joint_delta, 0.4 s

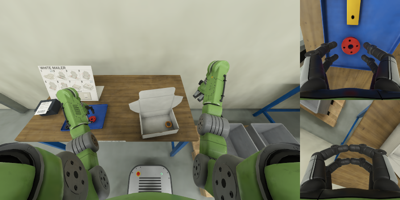R joints 18 13 69 33 117 152 -25, 561 -355 160, 1 0 -100, -55 83 0, 0, tips 18 -8 130, 18 4 130, -18 7 130, -18 -7 130. L joints 34 -2 65 41 131 133 -71, 469 454 49, -1 -1 -100, 98 19 -1, 63, tips 19 40 147, 18 -39 147, -18 -39 146, -18 40 146. Torso joints 764. Base. Head 0 52. Camera 109 0 723, 61 0 -79, 0 -100 0

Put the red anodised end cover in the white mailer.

Rt500501499i500497498m500498499r500503499 L500505447518537443537501i500501500m500500500r500500500 B500500500
